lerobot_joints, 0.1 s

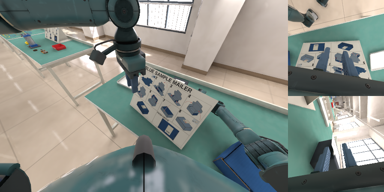R joints 30 36 -28 51 147 -52 -20, 618 -286 87, 69 73 -2, 2 1 100, 30. L joints 116 24 -95 105 114 -89 19, 382 41 333, 1 0 -100, 88 48 1, 30. Torso joints 433. Base. Head 0 46. Camera 110 0 562, 70 0 -72, 0 -100 0
{"right_j1.pos": 29.9, "right_j2.pos": 35.5, "right_j3.pos": -28.2, "right_j4.pos": 50.5, "right_j5.pos": 147.1, "right_j6.pos": -52.4, "right_j7.pos": -20.3, "right_grip.pos": 28, "left_j1.pos": 116.4, "left_j2.pos": 23.6, "left_j3.pos": -95.1, "left_j4.pos": 105.3, "left_j5.pos": 114.2, "left_j6.pos": -89.0, "left_j7.pos": 19.3, "left_grip.pos": 27, "t1.pos": 433.3, "forward.pos": 0.0, "left.pos": 0.0, "turn_left.pos": 0.0, "pan.pos": 0.0, "tilt.pos": 45.9}

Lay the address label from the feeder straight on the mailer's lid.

{"right_j1.pos": 30.2, "right_j2.pos": 33.7, "right_j3.pos": -26.5, "right_j4.pos": 48.0, "right_j5.pos": 145.0, "right_j6.pos": -53.5, "right_j7.pos": -20.8, "right_grip.pos": 28, "left_j1.pos": 116.4, "left_j2.pos": 23.5, "left_j3.pos": -95.1, "left_j4.pos": 105.3, "left_j5.pos": 114.2, "left_j6.pos": -89.0, "left_j7.pos": 19.4, "left_grip.pos": 27, "t1.pos": 432.8, "forward.pos": 0.0, "left.pos": 0.0, "turn_left.pos": 0.0, "pan.pos": 0.0, "tilt.pos": 45.9}
